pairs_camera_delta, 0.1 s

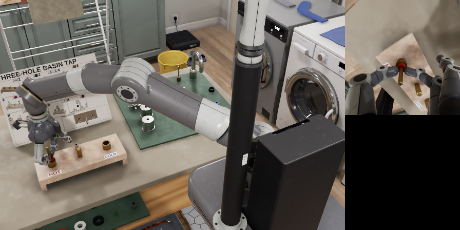R -444 151 1378, 1 80 59, 17 -59 79, 13, tips 0 -22 159, 30 94 176, 0 15 161, -30 103 173. Base. Camera 1054, -2 -79 -61

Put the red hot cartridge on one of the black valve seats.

position x=+0 y=+0 z=+0 grip=-13 thumb thumb_x=+0 thumb_y=+9 thumb_z=-5 index index_x=+0 index_y=+0 index_z=+0 middle middle_x=+0 middle_y=-13 middle_z=-7 ring ring_x=+0 ring_y=+4 ring_z=-2 | base forward=+0 left=+0 turn_left=+0.0
